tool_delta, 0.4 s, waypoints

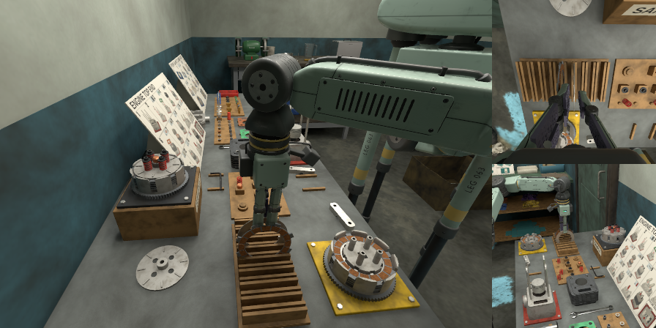R 37 314 338, 0 100 1, -10 -1 99, 15. Base. Camera 431, 0 51 86, 100 -1 0

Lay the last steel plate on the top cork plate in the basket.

R500500499500500500485 B500500500
